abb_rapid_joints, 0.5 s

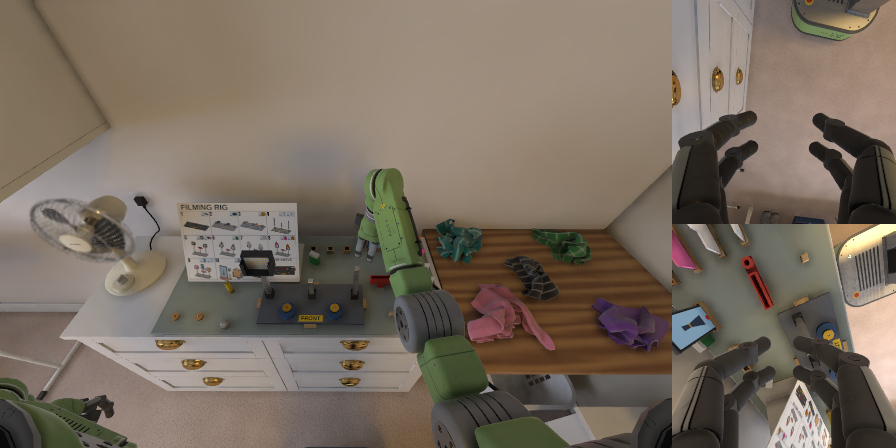R joints -9 25 47 40 130 141 -22, 620 -94 236, 3 8 -100, -93 38 1, 23, tips 18 -21 146, 18 18 145, -18 17 145, -18 -18 145. L joints 72 -4 23 95 117 151 55, 195 549 104, 0 0 -100, -99 -16 0, 59, tips 18 38 146, 18 -37 147, -18 -37 147, -18 37 147. Torso joints 795. Base. Camera 115 1 845, 72 0 -70, 0 -100 0
T_ROB_R: MoveAbsJ [-8.8,24.7,46.5,40.5,129.9,140.9,-22.1], vmax, fine, tool0;
T_ROB_R: g_MoveTo 22.7;
T_ROB_R: Set_thumb [18.3,-21.2,145.9];
T_ROB_R: Set_index [18.4,17.5,145.3];
T_ROB_R: Set_middle [-18.4,17.4,145.0];
T_ROB_R: Set_ring [-18.4,-17.6,145.2];
T_ROB_L: MoveAbsJ [72.2,-4.2,23.0,95.0,117.4,151.1,54.6], vmax, fine, tool0;
T_ROB_L: g_MoveTo 58.6;
T_ROB_L: Set_thumb [17.9,37.7,146.4];
T_ROB_L: Set_index [18.4,-36.8,146.6];
T_ROB_L: Set_middle [-18.4,-37.4,146.6];
T_ROB_L: Set_ring [-18.4,37.5,146.8];
Set_torso [794.9];
Set_base [0.0,0.0,0.0];

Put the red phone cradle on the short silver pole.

T_ROB_R: MoveAbsJ [-2.8,32.3,28.8,35.0,140.6,118.2,-34.3], vmax, fine, tool0;
T_ROB_R: g_MoveTo 30.9;
T_ROB_R: Set_thumb [18.3,-23.2,146.8];
T_ROB_R: Set_index [18.4,23.8,146.9];
T_ROB_R: Set_middle [-18.4,23.5,146.7];
T_ROB_R: Set_ring [-18.4,-23.9,146.9];
T_ROB_L: MoveAbsJ [72.2,-4.1,22.9,94.9,117.5,151.0,54.6], vmax, fine, tool0;
T_ROB_L: g_MoveTo 58.5;
T_ROB_L: Set_thumb [17.9,37.6,146.4];
T_ROB_L: Set_index [18.4,-37.2,146.7];
T_ROB_L: Set_middle [-18.4,-37.5,146.6];
T_ROB_L: Set_ring [-18.4,37.7,146.6];
Set_base [0.0,-0.1,0.0];
